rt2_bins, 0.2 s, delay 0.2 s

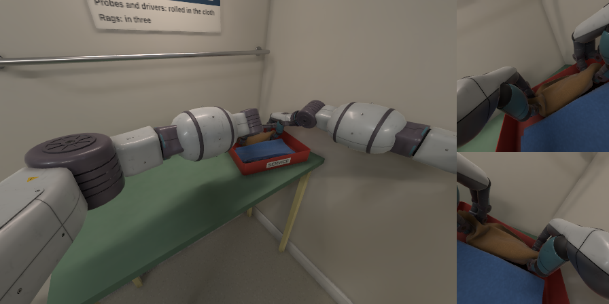R 945 -463 40, 33 10 -94, 94 3 34, 3, tips 21 42 152, 24 76 154, 9 56 78. L 937 -289 44, 35 -9 -93, -94 0 -35, 3, tips 22 -46 153, 29 -70 154, 5 -70 154. Base. Head -17 33. Camera 266 -26 437, 80 -25 -54, -29 -96 0

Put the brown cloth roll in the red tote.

0 128 128 127 128 128 128 255 128 128 128 128 128 128 128 128 128 128 130 128 128 128 128 255 128 128 128 128 128 128 128 128 128 128 128 128 128 128
